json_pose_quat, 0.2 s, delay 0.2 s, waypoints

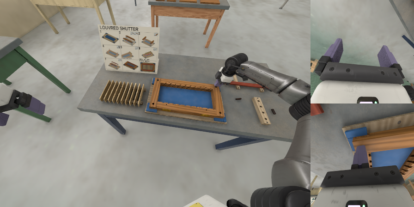R 496 -572 61, 0 0 -100, -87 49 0, 0. L 501 323 290, 0 0 -100, 0 -100 0, 94. Base. Head -21 60. Camera 222 -24 589, 47 -18 -87, -36 -93 0
{"right": {"position": [0.496, -0.572, 0.061], "rotation": [0.002, -0.503, 0.864, -0.001], "gripper": 0.000}, "left": {"position": [0.501, 0.323, 0.290], "rotation": [0.000, 1.000, 0.001, -0.001], "gripper": 0.094}, "base": [0.000, 0.000, 0.000], "head": [-0.364, 1.046]}

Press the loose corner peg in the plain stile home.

{"right": {"position": [0.496, -0.571, 0.045], "rotation": [0.006, -0.504, 0.864, 0.005]}, "head": [-0.363, 1.046]}
